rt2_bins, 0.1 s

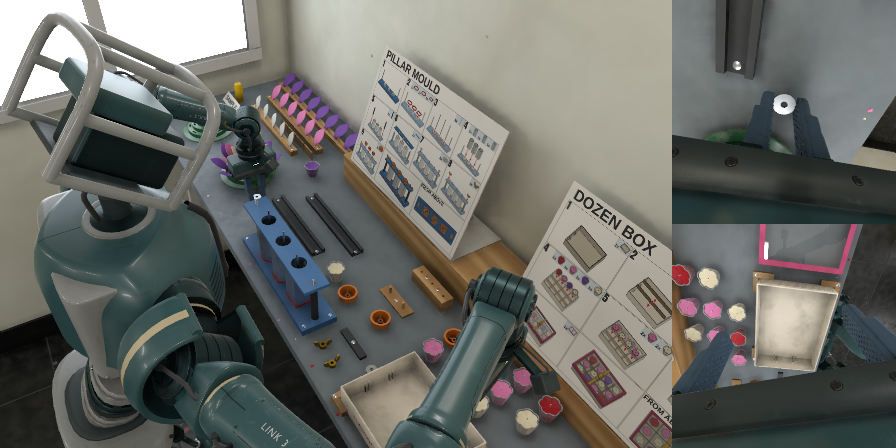R 395 -387 232, 0 0 -100, -94 -34 0, 110. L 380 439 30, 0 0 -100, -100 0 0, 21. Base. Camera -9 -725 992, 35 66 -66, 88 -48 -1

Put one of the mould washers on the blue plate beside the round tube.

0 128 128 128 128 128 128 0 125 119 145 128 128 128 255 128 128 128
